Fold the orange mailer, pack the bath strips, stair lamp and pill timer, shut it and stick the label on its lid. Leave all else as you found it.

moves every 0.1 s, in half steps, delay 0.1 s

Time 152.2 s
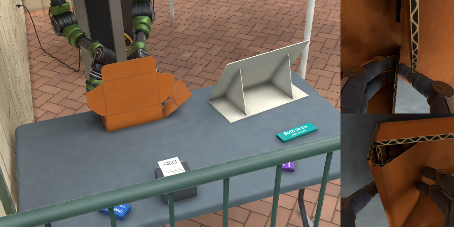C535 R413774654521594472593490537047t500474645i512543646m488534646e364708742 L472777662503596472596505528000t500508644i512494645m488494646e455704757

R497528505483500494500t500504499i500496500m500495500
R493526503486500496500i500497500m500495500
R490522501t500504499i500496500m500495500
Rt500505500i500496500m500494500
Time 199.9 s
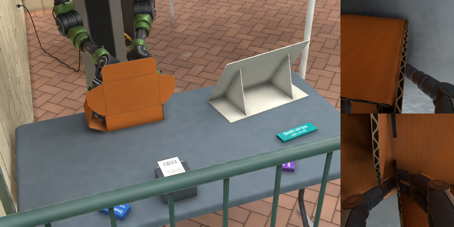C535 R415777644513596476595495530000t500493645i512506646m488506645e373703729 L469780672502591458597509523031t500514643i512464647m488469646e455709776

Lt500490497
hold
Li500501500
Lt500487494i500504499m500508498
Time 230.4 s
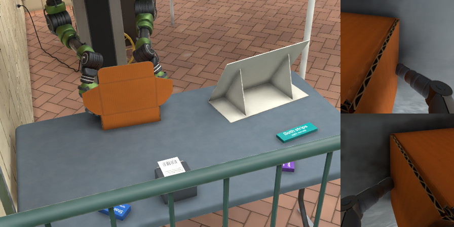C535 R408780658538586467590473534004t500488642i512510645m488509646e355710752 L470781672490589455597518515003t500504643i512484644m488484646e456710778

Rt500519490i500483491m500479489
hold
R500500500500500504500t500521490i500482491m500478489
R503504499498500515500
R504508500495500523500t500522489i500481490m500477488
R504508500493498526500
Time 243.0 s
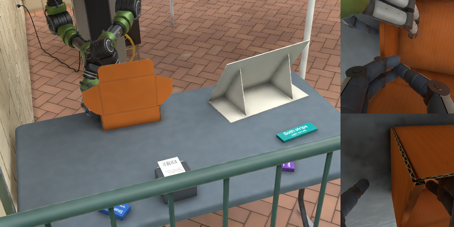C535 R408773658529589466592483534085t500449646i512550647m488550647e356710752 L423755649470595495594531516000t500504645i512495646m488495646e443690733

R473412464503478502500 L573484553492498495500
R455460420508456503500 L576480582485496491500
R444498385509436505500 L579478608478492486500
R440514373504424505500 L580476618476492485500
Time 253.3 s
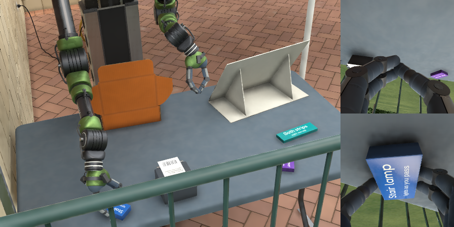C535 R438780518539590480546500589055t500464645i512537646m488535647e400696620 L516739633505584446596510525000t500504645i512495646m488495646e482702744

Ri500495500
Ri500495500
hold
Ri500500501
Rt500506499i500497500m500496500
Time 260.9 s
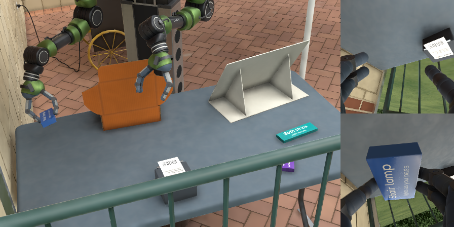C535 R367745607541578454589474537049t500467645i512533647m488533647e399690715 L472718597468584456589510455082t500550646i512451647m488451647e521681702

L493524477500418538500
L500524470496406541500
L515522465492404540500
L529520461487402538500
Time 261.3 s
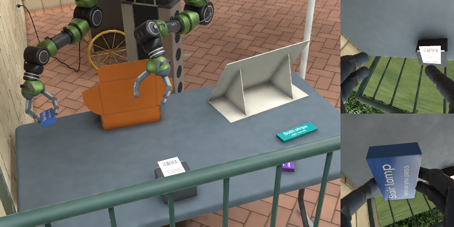C535 R367745607541578454589475537049t500467645i512533647m488533647e399690715 L470722594472577443596528492082t500550646i512451647m488451647e519683696

L547518459483402535500
L559518459479400533500
L573518459476400532500
L586518463472402530500
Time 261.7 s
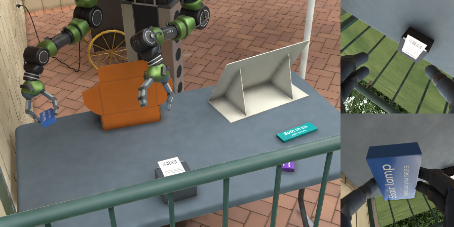C535 R367745607541578454589474537049t500467645i512533647m488533647e399690715 L477725586495568426577549540082t500550646i512451647m488451647e515686691

L598516467470402527500
L607518472467402525500
L614518479465402525500
L621520486465402523500
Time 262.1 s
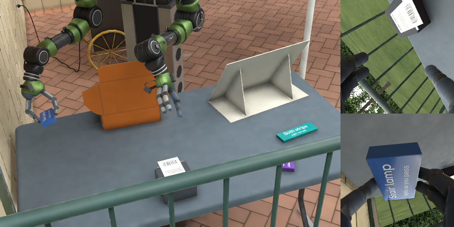C535 R367745607541578454589474537049t500467645i512533647m488533647e399690715 L493728580529556423536568563082t500550646i512451647m488451647e509687689

L629520495463404522500
L632520501460406520500
L633522509460408520500
L634524517460410520500
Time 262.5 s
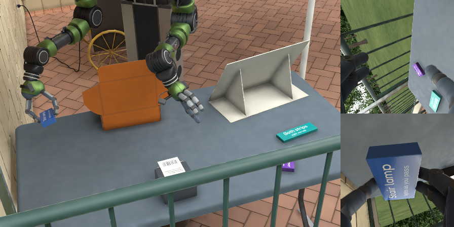C535 R367745607541578454589474537049t500467645i512533647m488533647e399690715 L515731578562547438491583555082t500550646i512451647m488451647e504688687

L633526523460412520500
L632526529458412518500
L629526536458414518500
L627528542456414519500
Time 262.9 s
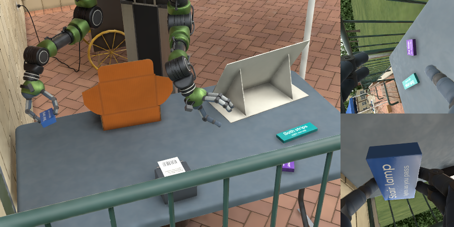C535 R367745607541578454589474537049t500467645i512533647m488533647e399690715 L538736582583544466461589521082t500550646i512451647m488451647e499689683

L626530548456414520500
L625530551455414521500
L621532555453414523500
L620532559451412523500
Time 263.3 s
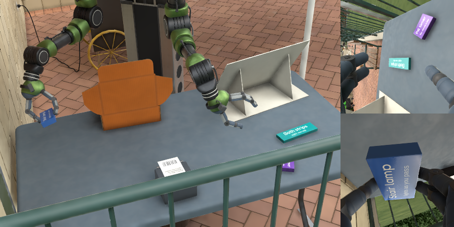C535 R367745607541578454589474537049t500467645i512533647m488533647e400690715 L560741590587550498451584475082t500550646i512451647m488451647e496689678

L616532562449412526500
L612534562447412528500
L606534561448414530500
L601532558446416532500
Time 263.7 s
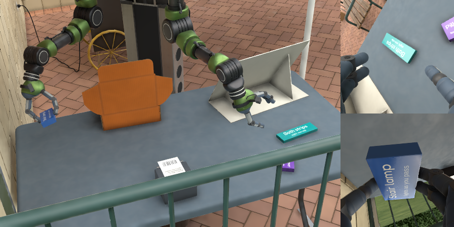C535 R367745607541578454589474537049t500467645i512533647m488533647e400690715 L579748600572566523465563431082t500550646i512451647m488451647e498690671

L595532555446418534500
L592532551445418538500
L591532545445420540500
L591530539444422545500
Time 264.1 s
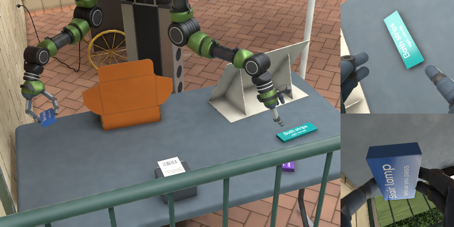C535 R367745607541578454589474537049t500467645i512533647m488533647e400690715 L595754609543586528496532405082t500550646i512451647m488451647e505689664

L592530533444426547500
L589528525446432548500
L563518517460452534500
L534508511
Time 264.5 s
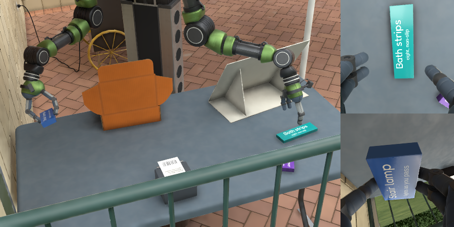C535 R367745607541578454589474537049t500467645i512533647m488533647e399690715 L610760614508599509534505406082t500550646i512451647m488451647e521687659

hold
hold
L498496500
hold
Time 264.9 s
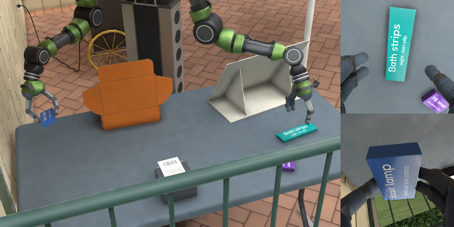C535 R367745607541579454589475537049t500467645i512533647m488533647e399690715 L614761615500600500544500410082t500550646i512451647m488451647e527685659

Rt500512498i500488497 L500514500t500496500i500504500m500504500
L500544502
L500568502t500496500i500504500m500504500
L500582502t500496500i500505500m500504500
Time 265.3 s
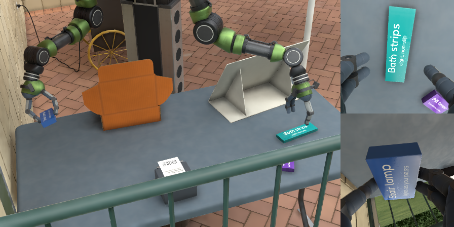C535 R367745607541579454589475537049t500466645i512533646m488533647e399690715 L614764615500600500544500410077t500547646i512453647m488454647e528685659

L500580502i500502500m500502500
L498572502i500502500m500503500
L498552502t500496500i500503500m500504500
L498528502t500500499i500500499m500500499
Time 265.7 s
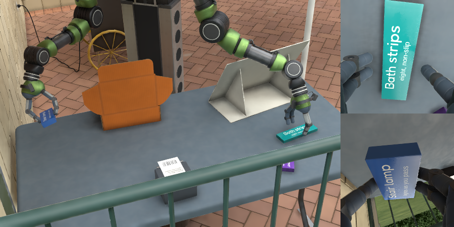C535 R367745607541579454589475537049t500466645i512532646m488532647e399690715 L614778615500600500544500410070t500544646i512457647m488457647e534682656

Li500501500m500500499
Lt500501500m500499500
hold
hold
hold
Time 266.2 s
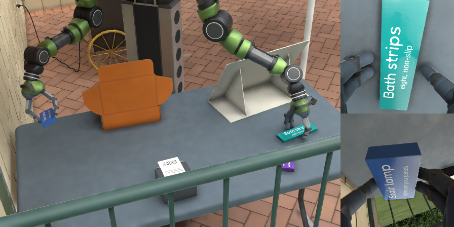C535 R367745607541579454589475537049t500466645i512532646m488532647e399690715 L614781615500600500544500410068t500543645i512458647m488458647e536681656

hold
L498496502
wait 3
Lt500496500i500504500m500504500
Lt500495500i500505500m500505500
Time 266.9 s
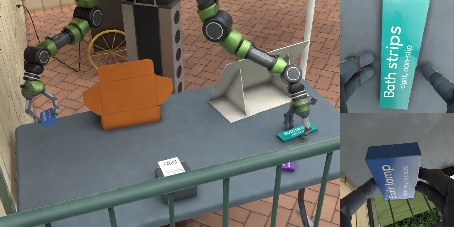C535 R367745607541579454589475537049t500466645i512532646m488532647e399690715 L614781615500600500544500410068t500543645i512458647m488458647e536681656

Lt500495500i500505500m500505500
Lt500495500i500505500m500505500
Lt500495500i500505500m500505500
Lt500495500i500505500m500505500
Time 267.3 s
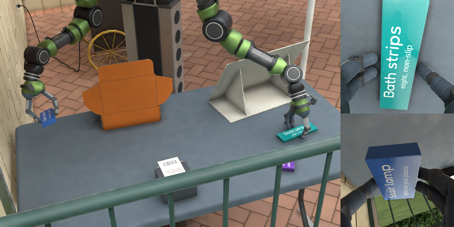C535 R367745607541579454589475537049t500466645i512532646m488532647e399690715 L614781615500600500544500410056t500537646i512464647m488464647e536681656

Lt500495500i500505500m500505500
Lt500495500i500505500m500505500
Lt500499500i500502500m500505500
Lt500497499i500503499m500502499
Lt500492498i500506499m500505499
Lt500486497i500510498m500508498
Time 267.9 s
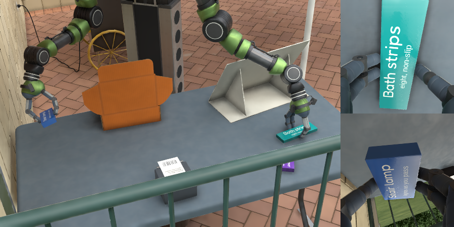C535 R367745607541579454589475537049t500466645i512532646m488532647e399690715 L614781615500600500544500410047t500533646i512469647m488469647e536681656

Lt500486497i500510498m500510498
Li500511498m500511498
L498496502t500487497
L498484502
L498464502
L498430502
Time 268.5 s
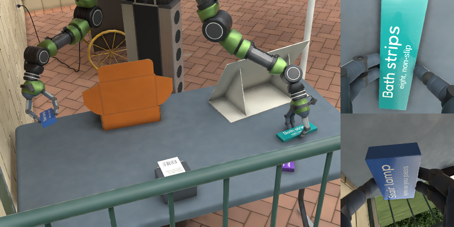C535 R367745607541579454589475537049t500466645i512532646m488532647e399690715 L614781615500600500544500410044t500531645i512469647m488469646e535682656

L498404502
L498418502
L498452502
hold
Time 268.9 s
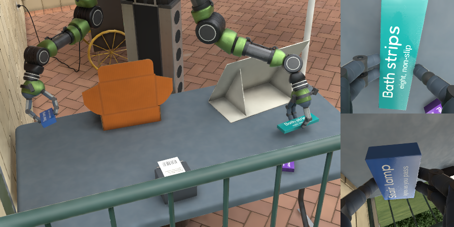C535 R367745607541579454589475537049t500466645i512532646m488532647e399690715 L614768615501600500544500410044t500531645i512469647m488469646e529684658

L500494502
hold
hold
L457486484503526495500
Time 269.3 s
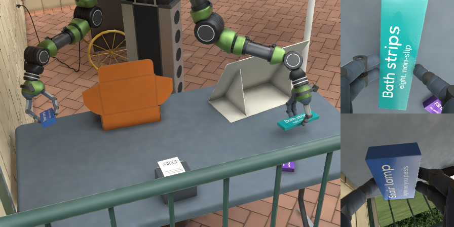C535 R367745607541579454589475537049t500466645i512532646m488532647e399690715 L614766615500600500544500410044t500531645i512469647m488469646e528685658

L416474464507552491500t500488497m500510498
L385464448510572486500t500489497
L377456443510580484500m500509498
L378452441509584480500i500510498
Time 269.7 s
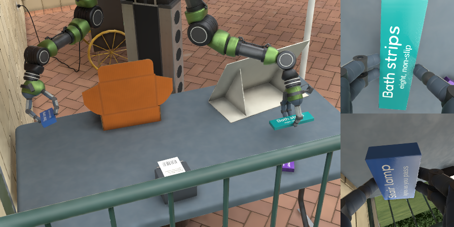C535 R367745607541579454589475537049t500466645i512532646m488532647e399690715 L603763610505600503523502403044t500531645i512469647m488469646e520687660

L380450441507586479500t500489498
L382446438505586477500
L384444438501586478500
L384442440499586476500
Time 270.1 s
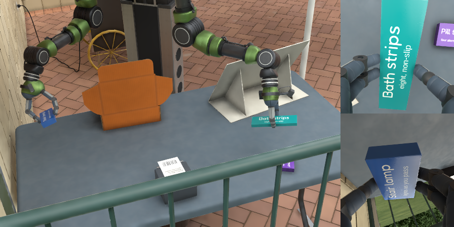C535 R367745607541579454589475537049t500466645i512532646m488532647e399690715 L584755600519598502474507404045t500531645i512469647m488469646e506689664

L384440440497588476500
L384440442496586474500
L386438442494586473500
L385440446492586473500
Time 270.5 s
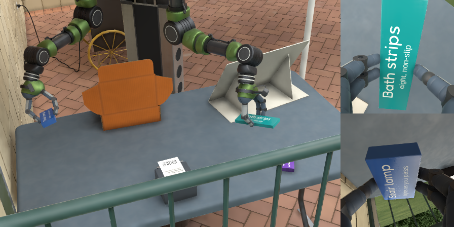C535 R367745607541579454589475537049t500466645i512532646m488532647e399690715 L564745589532594489432514428045t500531645i512469647m488469646e498690669

L385440448490584473500
L384440450488584471500
L384440452486582472500
L381442457486580472500
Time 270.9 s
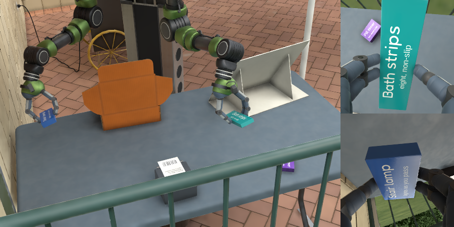C535 R367745607541579454589475537049t500466645i512532646m488532647e399690715 L545735579537587467409526467045t500531645i512469647m488469646e495689676

L379444461486580472500
L376446468484578472500
L377448471484578472500
L374450478482576472500
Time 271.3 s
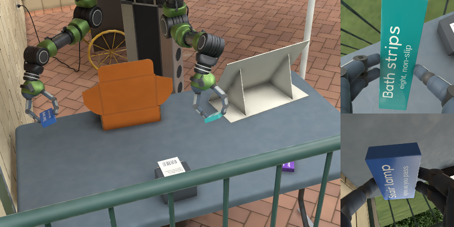C535 R367745607541579454589474537049t500466645i512532646m488532647e400690715 L525725571530578445409541507045t500531645i512469647m488469646e495689681

L372454484482576472500
L371456490482574472500
L370458495482574472500
L369460501480572475500
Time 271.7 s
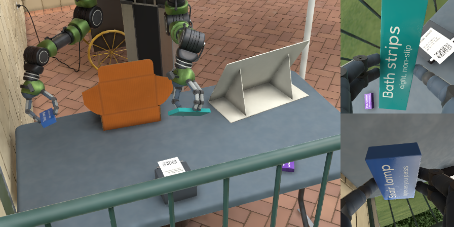C535 R367745607541578454589474537049t500466645i512532646m488532647e399690715 L503717567514567427428557539045t500531645i512469647m488469646e497688685

L370464507480572475500
L369466513480572473500
L369468519480570473500
L368472525480570473500
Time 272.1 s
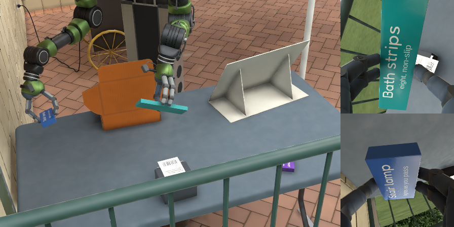C535 R367745607541578454589474537049t500466645i512532646m488532647e399690715 L480711567491558419459572556045t500531645i512469647m488469646e501688686

L369474531480568473500
L370478539480568473500
L373480545480568473500
L376484552480568473500
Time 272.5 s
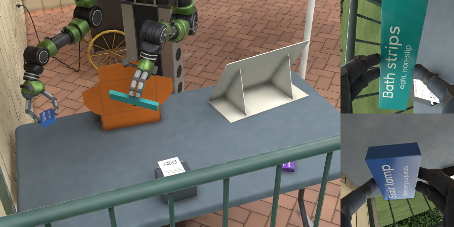C535 R367745607541578454589474537049t500466645i512532646m488532647e399690715 L457706572468552421496583556045t500531645i512469647m488469646e505688683

L377488558480566473500
L380492564480566471500
L383496570480566471500
L386498577482566470500
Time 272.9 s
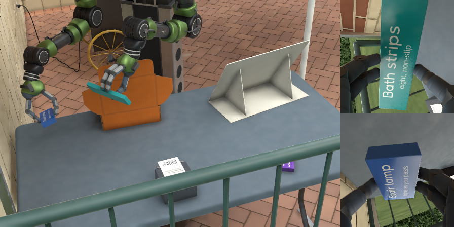C535 R367745607541578454589474537049t500466645i512532646m488532647e400690715 L435704581447550431529586541045t500531645i512469647m488469646e507689679

L391502583481566468500
L396506590479566469500
L401510595479566469500
L410518602481566466500
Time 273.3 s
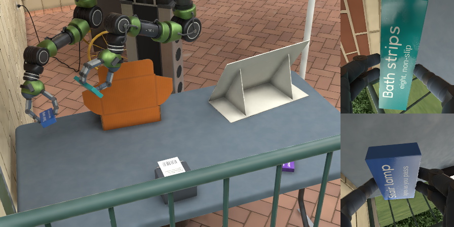C535 R367745607541578454589474537049t500466645i512532646m488532647e400690715 L416705595434554449556582514045t500531645i512469647m488469646e505689673

L419522607481568464500
L430530613480568462500
L440534618480568460500
L455542620480568458500
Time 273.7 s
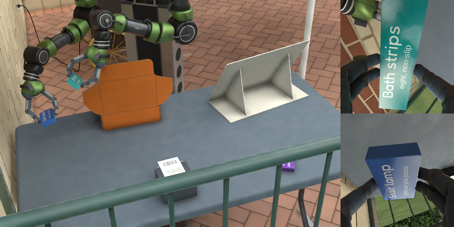C535 R367745607541578454589474537049t500466645i512532646m488532647e400690715 L401709613430564469571568480045t500531645i512469647m488469646e501690669

L469550622480568456500
L489560619481568456500
L509566616483566454500
L532574607485564454500
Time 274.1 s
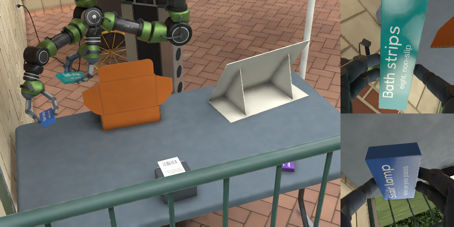C535 R367745607541578454589474537049t500466645i512532646m488532647e400690715 L395717633439578486570545445045t500531645i512469647m488469646e497690668

L550578596485560454500
L570582581487554455500
L585582569490548457500
L597580553492542461500
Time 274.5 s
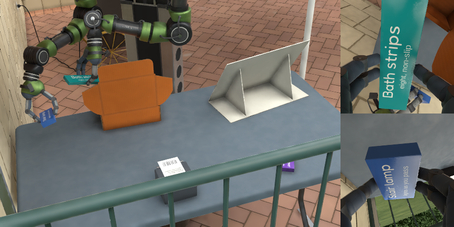C535 R367745607542578454589474537049t500466645i512532646m488532647e400690715 L402731650460592497555521419045t500531645i512469647m488469646e500690669

L605580539495538462500
L609578529495534464500
L614576520497530466500
L617574511497528468500
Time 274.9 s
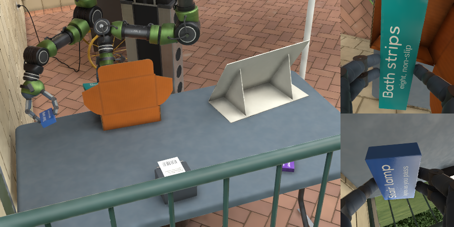C535 R367745607542578454589474537049t500466645i512532646m488532647e399690715 L419745658481598500537507407045t500531645i512469647m488469646e509689668

L612568506498524470500
L581548502499516480500
hold
hold
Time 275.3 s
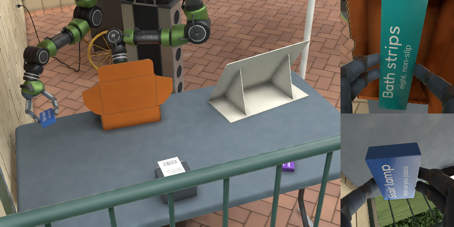C535 R367745607541578454589474537049t500466645i512532646m488532647e399690715 L437756659498600500524500403045t500531645i512469647m488469646e519688666

L504500501500500498500
hold
hold
L498538502
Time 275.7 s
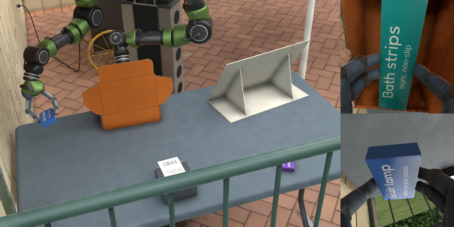C535 R367745607541578454589474537049t500466645i512532646m488532647e399690715 L439757659500600500523500403045t500531645i512469647m488469646e520687666

L498576502
L500604502
L502608502
L502588502
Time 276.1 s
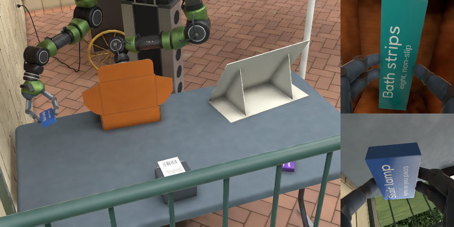C535 R367745607541578454589474537049t500466645i512532646m488532647e399690715 L439768659500600500523500403045t500531645i512469647m488469646e517688666

L502562502
L500532502
hold
hold
